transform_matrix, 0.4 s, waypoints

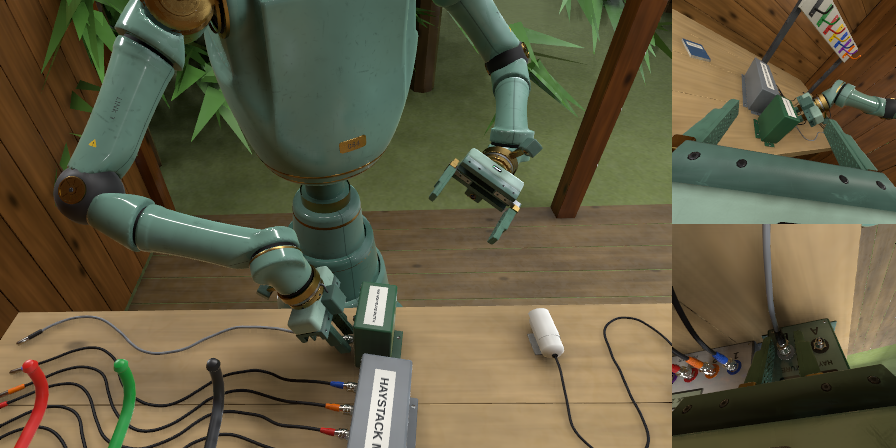R 416 -176 48, 29 36 -89, -78 63 -1, 26. L 395 74 193, 45 -89 -12, -79 -45 41, 110. Base. Camera 792 -362 694, -66 32 -68, 48 88 -5
right matrix: -0.554 -0.778 0.295 0.416 -0.692 0.628 0.356 -0.176 -0.462 -0.007 -0.887 0.048; gripper: 0.026
left matrix: 0.418 -0.792 0.445 0.395 0.089 -0.452 -0.887 0.074 0.904 0.411 -0.119 0.193; gripper: 0.110
base: 0.000 0.000 0.000

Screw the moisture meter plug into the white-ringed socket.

right matrix: -0.314 -0.570 0.760 0.415 -0.887 0.461 -0.021 -0.174 -0.338 -0.680 -0.650 0.047
left matrix: 0.418 -0.791 0.446 0.395 0.089 -0.453 -0.887 0.074 0.904 0.410 -0.119 0.193
